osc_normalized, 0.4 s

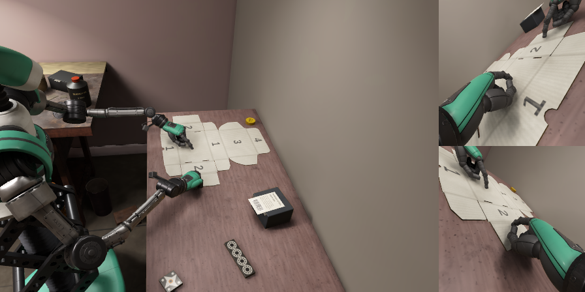R 581 -160 853, 30 16 -94, 84 42 34, 0, tips 33 78 94, 28 110 121, 5 40 64, -10 38 58, -22 37 55. L 647 115 850, 23 -25 -94, -66 67 -34, 0, tips 33 -78 94, 29 -110 121, 5 -40 64, -10 -38 59, -22 -37 55. Base. Camera 202 -972 1805, 40 67 -63, 88 -48 6

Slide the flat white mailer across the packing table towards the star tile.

[-0.001, 0.002, -0.041, 0.000, 0.000, 0.000, 1.00, 0.000, 0.000, 0.000, 0.000, 0.000, 0.000, 0.000, 0.000, 0.000, 0.000, 0.000, 0.000, 0.000, 0.000, 0.000, 0.002, -0.001, -0.037, 0.000, 0.000, 0.000, 1.00, 0.000, 0.000, 0.000, 0.000, 0.000, 0.000, 0.000, 0.000, 0.000, 0.000, 0.000, 0.000, 0.000, 0.000, 0.000, 0.000, 0.000, 0.000]
